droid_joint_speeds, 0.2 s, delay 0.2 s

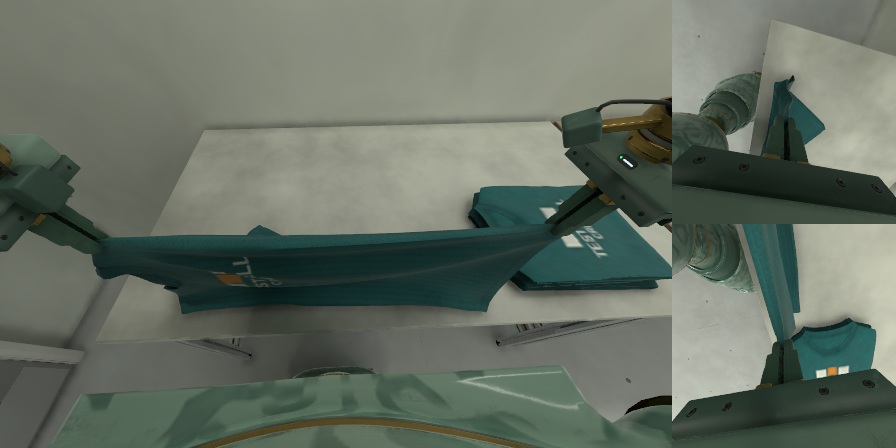R joints 124 81 -93 138 157 -129 15, 303 -320 254, -1 0 -100, 100 0 -1, 4. L joints 98 77 -65 138 159 -135 24, 310 308 253, 1 0 -100, 100 0 1, 4. Torso joints 328. Base. Head -3 54. Camera 142 -4 503, 58 -3 -81, -5 -100 0

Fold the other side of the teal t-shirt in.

[-0.09, 0.01, -0.01, 0.02, -0.14, 0.09, -0.07, 0.98, -0.13, 0.01, 0.01, 0.01, -0.18, 0.10, -0.10, 0.98, 0.000, 0.000, 0.000, 0.00, 0.00, 0.00]
